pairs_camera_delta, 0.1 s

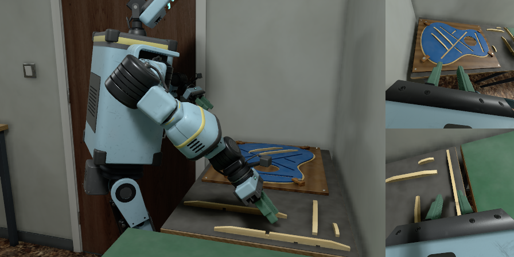R 213 228 933, 63 78 1, -26 23 -94, 36. L 74 -102 1666, 69 67 -27, -52 21 -83, 36. Base. Camera 1360, 0 -97 -24

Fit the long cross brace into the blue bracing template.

R: position x=-3 y=+14 z=-7 rotation rx=+0.0 ry=+0.6 rz=+0.3 | L: position x=+0 y=+0 z=+0 rotation rx=+0.1 ry=+0.0 rz=-0.1 | base forward=+0 left=+0 turn_left=+0.0
